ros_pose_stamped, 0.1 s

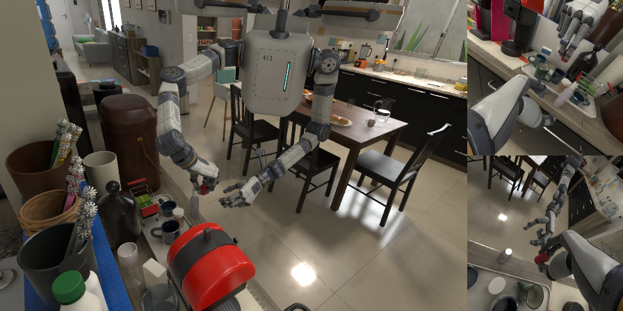R 441 -173 182, 0 -2 -100, -59 81 -1, 10, tips 14 33 123, 25 62 125, 6 55 124, -10 41 57, -22 41 51. L 345 -118 87, 0 -87 -50, -100 0 1, 46, tips 15 -17 125, 23 -77 125, 7 -77 125, -10 -40 66, -21 -39 60. Camera 1075 -9 694, -86 -10 -50, -16 99 7
right_pose: {position: {x: 0.4414, y: -0.1735, z: 0.1820}, orientation: {x: 0.311, y: -0.950, z: 0.008, w: 0.002}}
right_gripper: {position: 0.0103}
right_thumb: {thumb_x: 0.0137, thumb_y: 0.0332, thumb_z: 0.1233}
right_index: {index_x: 0.0249, index_y: 0.0618, index_z: 0.1254}
right_middle: {middle_x: 0.0059, middle_y: 0.0552, middle_z: 0.1242}
right_ring: {ring_x: -0.0096, ring_y: 0.0415, ring_z: 0.0566}
right_little: {little_x: -0.0215, little_y: 0.0410, little_z: 0.0512}
left_pose: {position: {x: 0.3450, y: -0.1178, z: 0.0869}, orientation: {x: 0.613, y: -0.612, z: 0.351, w: 0.356}}
left_gripper: {position: 0.0458}
left_thumb: {thumb_x: 0.0150, thumb_y: -0.0165, thumb_z: 0.1245}
left_index: {index_x: 0.0234, index_y: -0.0774, index_z: 0.1250}
left_middle: {middle_x: 0.0065, middle_y: -0.0773, middle_z: 0.1254}
left_ring: {ring_x: -0.0099, ring_y: -0.0401, ring_z: 0.0659}
left_little: {little_x: -0.0210, little_y: -0.0393, little_z: 0.0596}

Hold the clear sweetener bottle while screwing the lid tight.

right_pose: {position: {x: 0.4298, y: -0.1862, z: 0.1830}, orientation: {x: 0.467, y: -0.884, z: 0.009, w: 0.006}}
right_gripper: {position: 0.0000}
right_thumb: {thumb_x: 0.0173, thumb_y: 0.0530, thumb_z: 0.1159}
right_index: {index_x: 0.0214, index_y: 0.0468, index_z: 0.1207}
right_middle: {middle_x: 0.0056, middle_y: 0.0484, middle_z: 0.1211}
right_ring: {ring_x: -0.0095, ring_y: 0.0412, ring_z: 0.0565}
right_little: {little_x: -0.0213, little_y: 0.0415, little_z: 0.0507}
left_pose: {position: {x: 0.3475, y: -0.1220, z: 0.0869}, orientation: {x: 0.610, y: -0.615, z: 0.350, w: 0.357}}
left_gripper: {position: 0.0462}
left_thumb: {thumb_x: 0.0151, thumb_y: -0.0159, thumb_z: 0.1248}
left_index: {index_x: 0.0234, index_y: -0.0775, index_z: 0.1250}
left_middle: {middle_x: 0.0065, middle_y: -0.0775, middle_z: 0.1254}
left_little: {little_x: -0.0207, little_y: -0.0393, little_z: 0.0597}
